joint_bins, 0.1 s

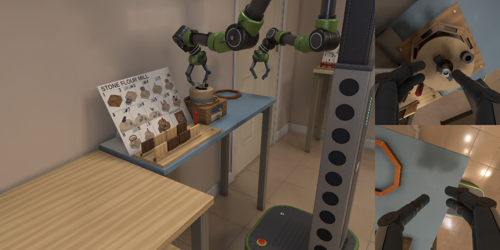R joints 29 -8 103 32 -70 123, 437 -358 961, 0 0 -100, -93 -38 0, 26, tips 0 -22 146, 12 20 147, -12 21 147. L joints -10 24 69 37 -110 69, 570 67 1006, 2 -1 -100, -62 -78 0, 44, tips 0 33 146, 12 -28 147, -12 -28 146. Torso joints 834. Base. Camera -306 1272 1387, 57 -73 -38, -79 -61 -3

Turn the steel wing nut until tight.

128 128 128 128 128 128 52 128 128 128 128 128 128 128 128 128 127 129 126 128 129 128 91 128 127 128 128 128 128 128 128 128 128 128 128 128
